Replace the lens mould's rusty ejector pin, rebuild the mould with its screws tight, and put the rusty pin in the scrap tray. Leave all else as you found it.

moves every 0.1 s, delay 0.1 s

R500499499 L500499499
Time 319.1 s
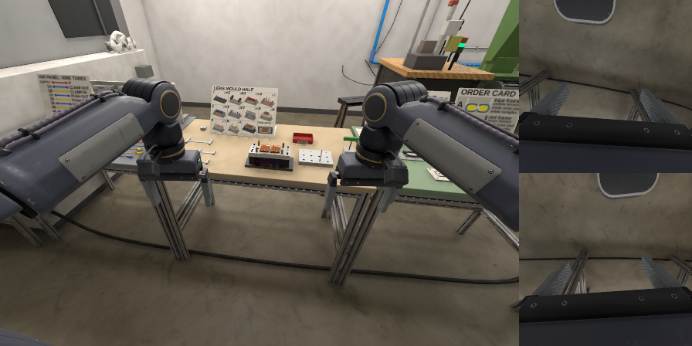C535 R552588337500600500400500503110e577542264 L455588341500600500400500503110e425541270 E501536

B502500500
B507501499
B515502498
B524504496
B531505495
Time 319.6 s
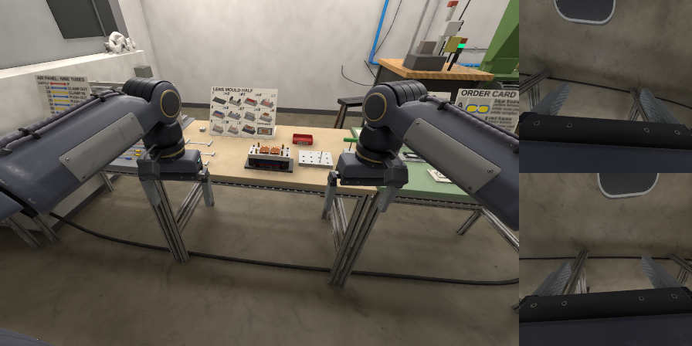C535 R552587337500600500400500503110e577542265 L455587342500600500400500503110e425541271 E501536

B539506494
B546506494
B551507493
B557508492
B563509491
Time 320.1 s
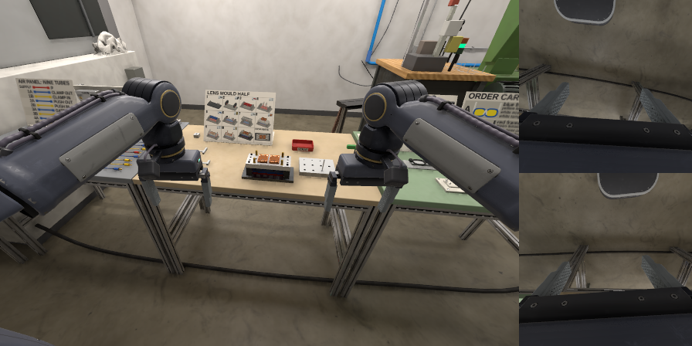C535 R552588337500600500400500503110e577542262 L455587342500600500400500503110e426541267 E501536

B567509491
B570510490
B571510490
B573510490
B574510490
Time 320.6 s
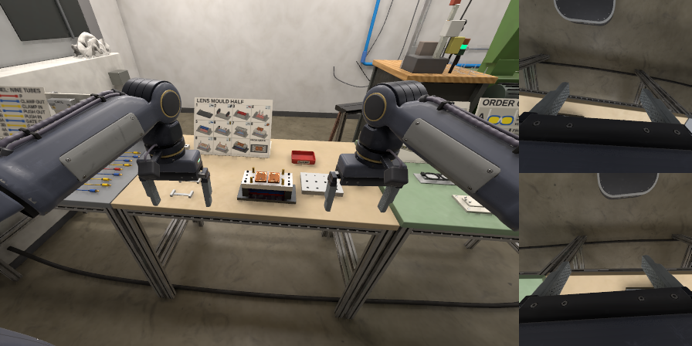C535 R552588337500600500400500503110e577542264 L455588342500600500400500503110e425541270 E501536

B575511489
B572510489
B573510489
B569510490
R500500499 L500500499 B564510491
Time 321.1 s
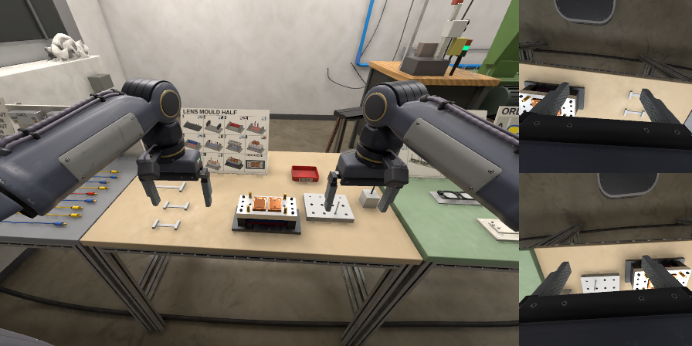C536 R552588337500600500400500503110e577542264 L455588341500600500400500503110e425541269 E501536

B561509492
B556508492
B550507493
B544506494
B536505495
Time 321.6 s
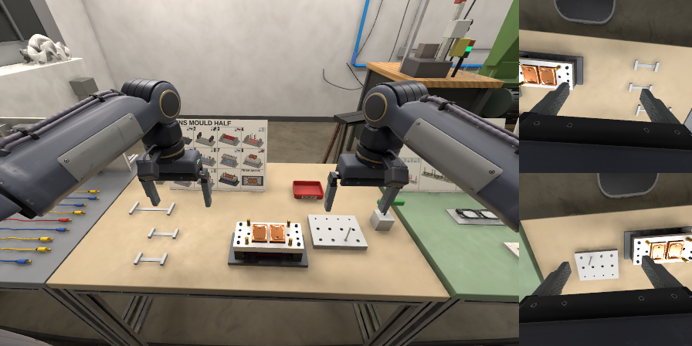C536 R552588337500600500400500503110e577542263 L455588341500600500400500503110e425541269 E501536

B529504495
B521503497
B513502498
hold
hold
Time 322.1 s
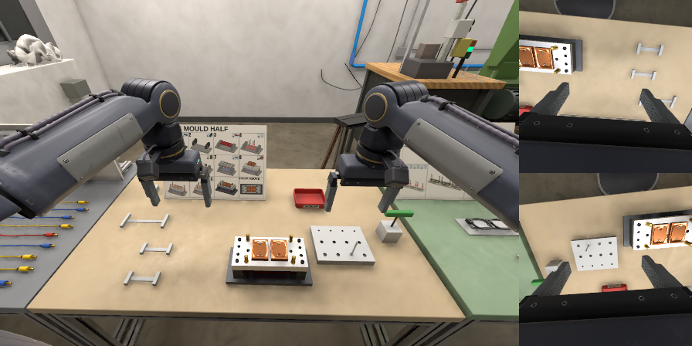C536 R552588337500600500400500503110e577542263 L455588341500600500400500503110e425541269 E501536

hold
hold
hold
hold
hold
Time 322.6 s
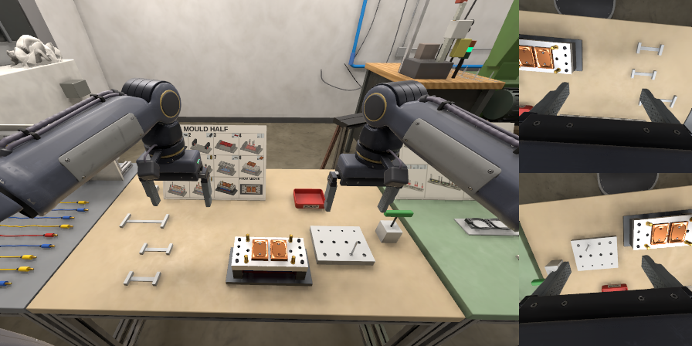C535 R552588337500600500400500503110e577542264 L455588342500600500400500503110e425541270 E501536

L500499499
R500495499e500495501 L500495499e500495500
R500487499e500488501 L500487499e500488500
R500478499e500481501 L500479499e500481500
R500473499e499478501 L500473499e501478501
R500473499e499478501 L500473499e501478501
R500475499e500478501 L500475499e500478501
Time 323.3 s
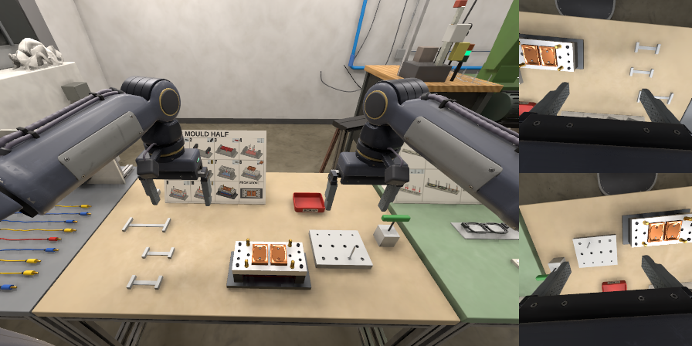C535 R552586337500600500400500503110e577541264 L455586342500600500400500503110e426540270 E501536

R500479499e500479500 L500479498e500479500
R500479499e500479500 L500479499e500479500
R499481498e500479500 L500480499e500479500
R500486498e501479499 L500486499e499479500
R500493499
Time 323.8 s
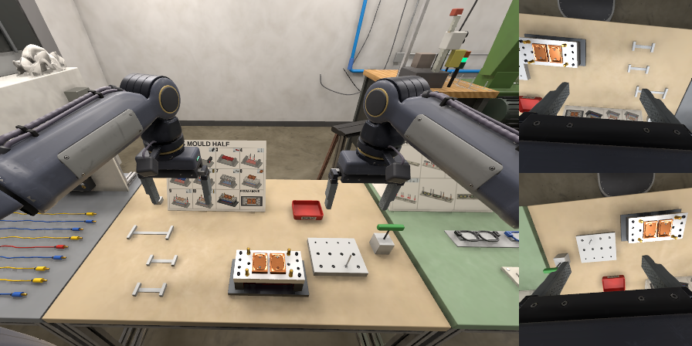C535 R552586337500600500400500503110e577541264 L455586342500600500400500503110e425540270 E501536

hold
L499499499
hold
hold
E500504
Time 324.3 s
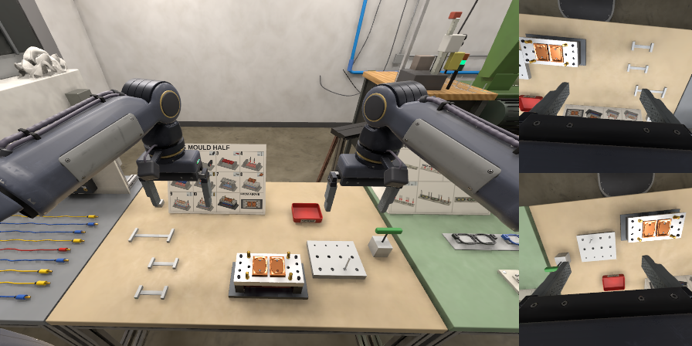C535 R552588337500600500400500503110e577542264 L454588342500600500400500503110e425541270 E501536

E498523
E496549
E495571
E495572
E496552
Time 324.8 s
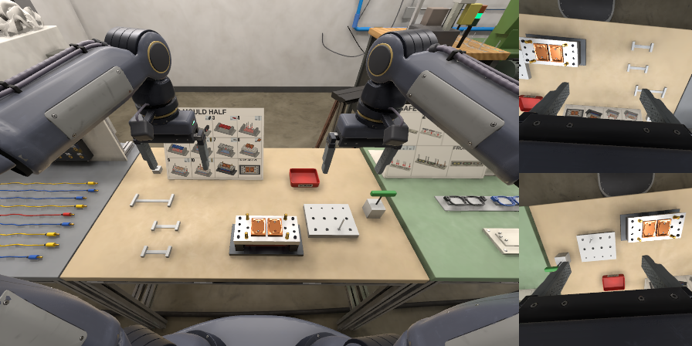C549 R550584340500600500400500501110e576538267 L453584343500600500400500501110e425538271 E500549

hold
hold
hold
hold
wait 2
R518512509 L495509498500511500500
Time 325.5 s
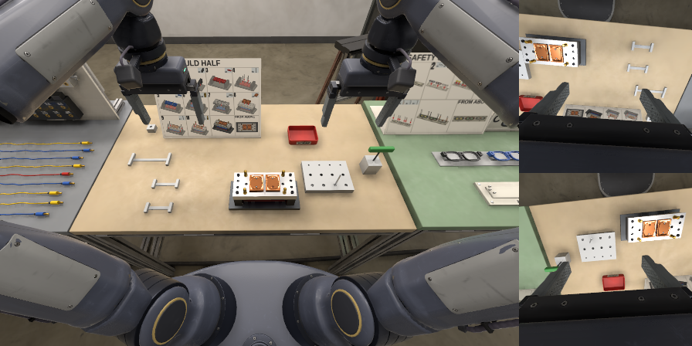C554 R549582342500600500400500500110e576537269 L452582343500600500400500500110e424536271 E500555

R536526519 L490519497500522500500
R546534525 L486525496500527500500
R545532525 L486524496500527500500
R546531525 L486523496500527500500
R546532525 L487523496500527500500
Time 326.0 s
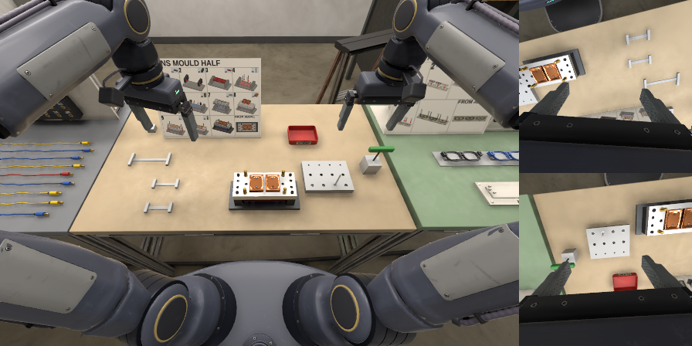C554 R568596352500600500400500500110e578539276 L446593342500600500408500538110e422536268 E500555

R545532524 L487524496500527500500
R545532525501499500500 L486524496500528500500
R544531524 L486523497501527500500
R545533524 L486524497501527500500
R538534521 L486524496500527500500
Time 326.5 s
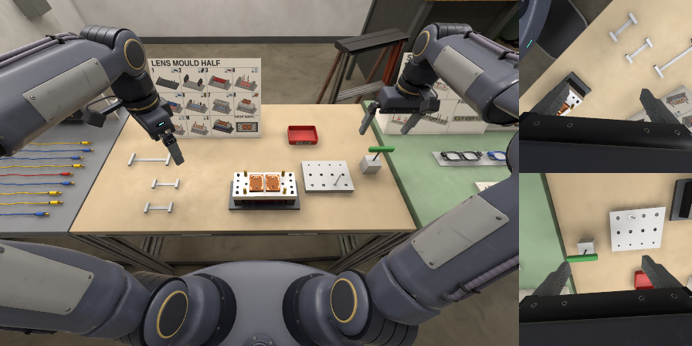C554 R589611364499600500400499499110e582544287 L440604341500600500433500574110e421536266 E500555

R530536517 L486523496500527500500
R519538510 L486524496500527500500
R509534504 L486523497500527500500
R502520501 L486523497500527500500
L487522497501525500500
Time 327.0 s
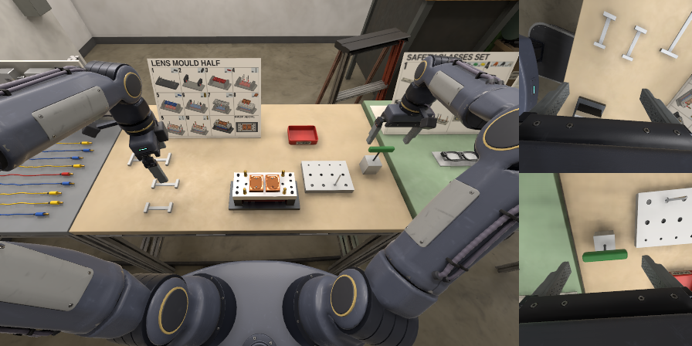C554 R603630372499600500400499499110e587552297 L433617340500600499476501597110e420537266 E500555

L492514497501516500500
hold
R500499499
hold
L499499499500500500500
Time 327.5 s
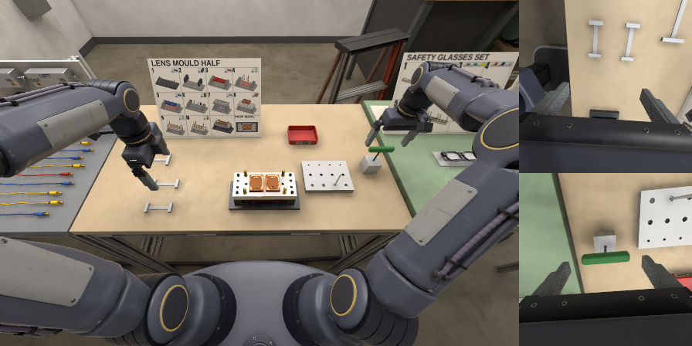C554 R603632372500600500400500499110e587552298 L429623339500600500500500600110e419537266 E500555

hold
hold
R499498498 L500500499
hold
hold
hold
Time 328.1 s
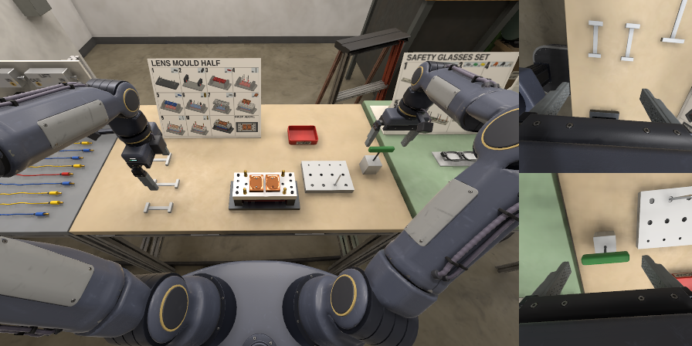C554 R603632372500600500400500499110e587552298 L429623339500600500500500600110e419537266 E500555

R500510500
R500520500
R500525499
R500521499
R500518499
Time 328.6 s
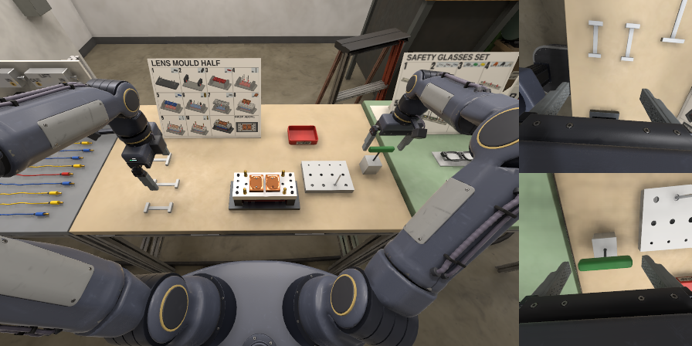C554 R603640372500600500400500499110e588554300 L429623339500600500500500600110e419537266 E500555

R500516499
R500509499
hold
hold
R500499499500500499460
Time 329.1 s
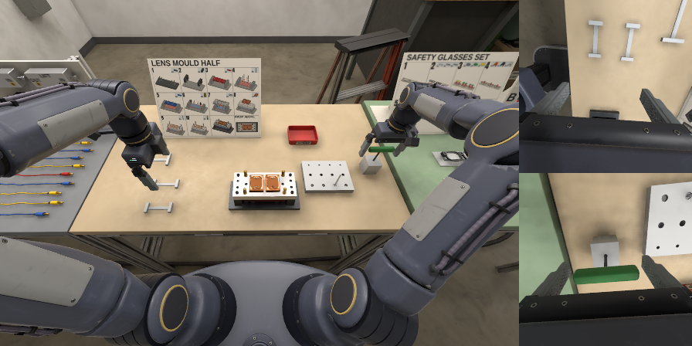C554 R603645372500600500400500499110e588555301 L429623339500600500500500600110e419537266 E500555

hold
R499499500500500500500
hold
hold
hold
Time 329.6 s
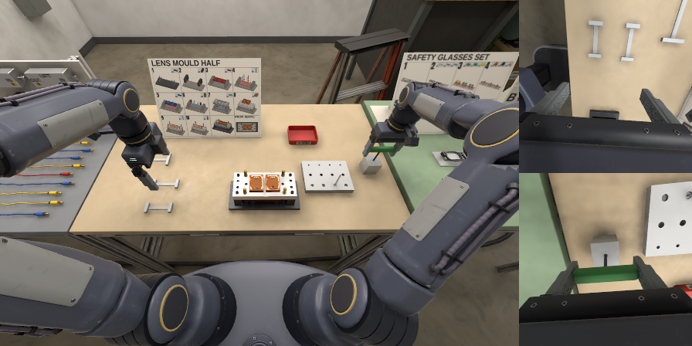C554 R603645372500600500400500499083e588556302 L429623339500600500500500600110e419537266 E500555

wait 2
R500484499
R500468499500501500500
R499457499500504500500
R498456498500510500500
R494453498500520500500
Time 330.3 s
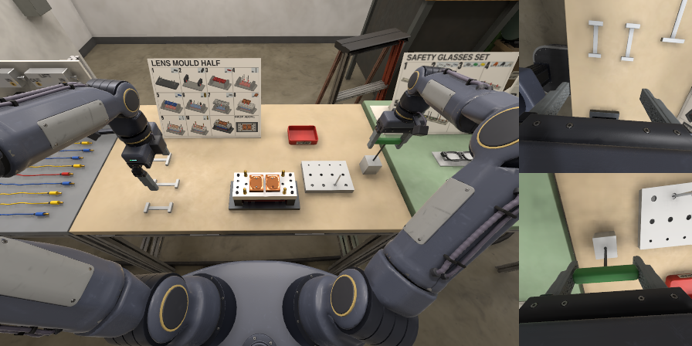C554 R603633372500600500400500503083e587553299 L429623339500600500500500600110e419537266 E500555

R484454496500528500500
R464466493500527500500
R447482489500520500500
R437493487500514500500
R434497487500512500500
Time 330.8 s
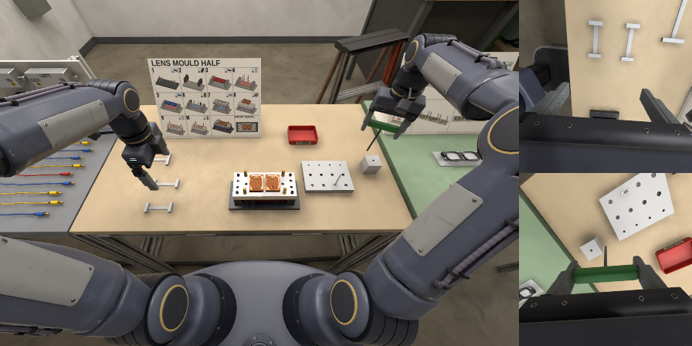C554 R583616369501600500410500544083e578544291 L429623339500600500500500600110e420537266 E500555

R432500487500511501500
R432500487500511501500
R433499487500511501500
R433499487500511500500e486497503
R435500487500511500500
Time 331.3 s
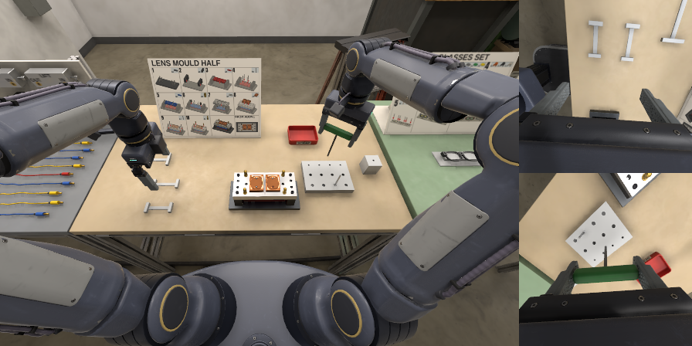C554 R552616363500600500419500559083e572541289 L429623339500600500500500600110e420537266 E500555

R435500487500511500500
R434499487500511501500
R433499486500511501500
R434499487500511501500
R433499487500511500500
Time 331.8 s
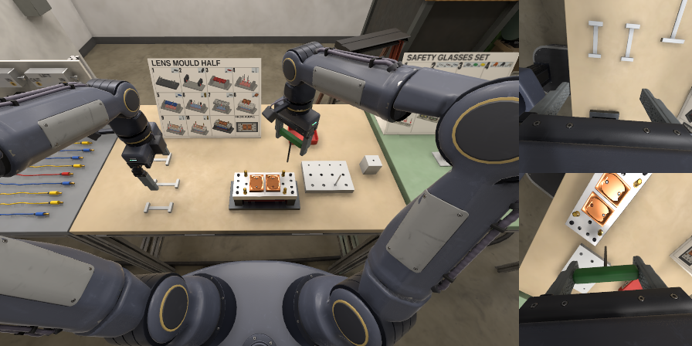C554 R518616357500600500433500574083e561540292 L429623339500600500500500600110e420537266 E500555

R434499488500511500500
R435500487500511501500
R443505488500510501500
R455508491501508501500
R474506495
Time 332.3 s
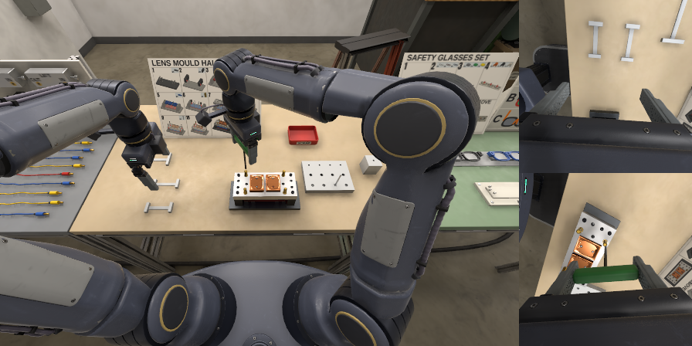C554 R486618351501600500448501585083e543542298 L429623339500600500500500600110e420537266 E500555

R492502497
R501500499
hold
hold
R501499499
R502499499
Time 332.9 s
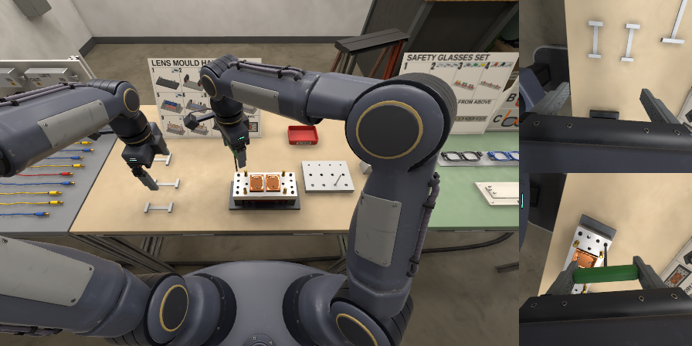C554 R481619350500600500450500586083e539543299 L429623339500600500500500600110e420537266 E500555

hold
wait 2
R502508500500501500500
R503516500500502500500
R503515500
R501507500500501500500
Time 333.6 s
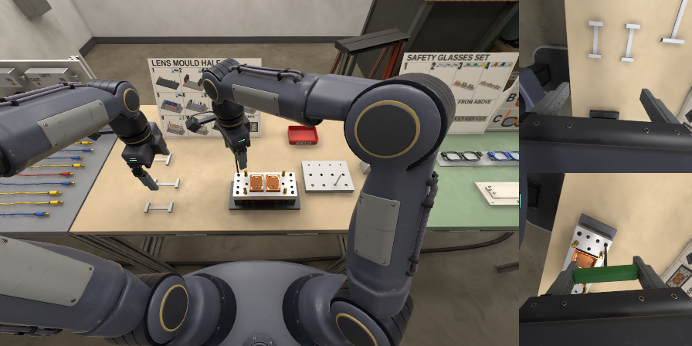C554 R482623350500600500451500587083e538544300 L429623339500600500500500600110e420537266 E500555

R501502499
R501502499
R501502499
R501502499500496500500
R501501499500476500500
